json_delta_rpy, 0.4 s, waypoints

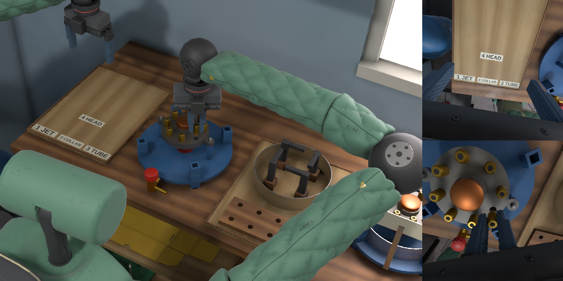R 573 -2 138, 0 0 -100, 50 -87 0, 14. L 606 330 222, 0 0 -100, -5 -100 0, 110. Camera -453 -546 1188, 65 32 -69, 47 -88 4

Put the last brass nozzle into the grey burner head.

{"right": {"position": {"x": 0.0, "y": 0.3, "z": -2.0}, "rotation": {"roll": 0.1, "pitch": -0.2, "yaw": -0.4}, "grip": 0.00}, "left": {"position": {"x": -0.1, "y": 0.3, "z": 0.0}}}
